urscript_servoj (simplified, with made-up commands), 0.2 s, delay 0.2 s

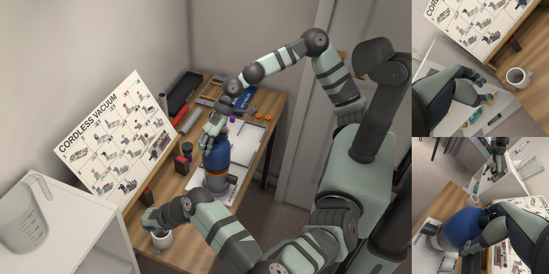R joints 139 20 52 99 20 -32 -60, 476 13 244, -2 0 -100, 32 95 0, 81, tips 12 -12 102, 18 91 103, 3 89 105, -10 85 102. L joints 147 61 44 108 60 -1 -47, 512 341 200, -1 -1 -100, -100 0 1, 26, tips 13 -20 105, 20 -58 106, 6 -58 105, -9 -34 55. Torso joints 613. Base. Camera 174 751 1092, 29 -64 -71, -91 -41 0
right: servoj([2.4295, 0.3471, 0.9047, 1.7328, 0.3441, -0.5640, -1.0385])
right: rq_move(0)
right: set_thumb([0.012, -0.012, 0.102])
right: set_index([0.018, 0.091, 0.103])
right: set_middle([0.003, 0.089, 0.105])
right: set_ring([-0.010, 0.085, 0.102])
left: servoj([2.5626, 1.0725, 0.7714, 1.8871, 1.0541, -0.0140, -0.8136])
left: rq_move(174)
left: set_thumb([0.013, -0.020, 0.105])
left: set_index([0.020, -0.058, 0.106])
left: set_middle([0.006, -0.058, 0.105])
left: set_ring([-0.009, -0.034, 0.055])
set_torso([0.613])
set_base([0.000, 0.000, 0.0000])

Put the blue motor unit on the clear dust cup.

right: servoj([2.4258, 0.3478, 0.9003, 1.7403, 0.3419, -0.5534, -1.0394])
right: rq_move(18)
right: set_thumb([0.013, 0.025, 0.105])
right: set_index([0.016, 0.074, 0.107])
right: set_middle([0.004, 0.081, 0.106])
right: set_ring([-0.009, 0.082, 0.103])
left: servoj([2.5631, 1.0738, 0.7711, 1.8877, 1.0541, -0.0137, -0.8142])
left: rq_move(173)
